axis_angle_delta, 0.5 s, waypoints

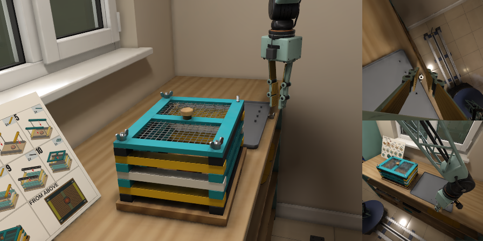R 734 -644 62, 0 0 -100, -100 8 0, 26. Base. Camera 31 433 492, 71 -60 -37, -66 -75 -5

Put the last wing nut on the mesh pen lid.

position: -0.2 0.2 -3.0; rotation: 0.02 -0.06 -1.00 5.2; gripper: 1.7
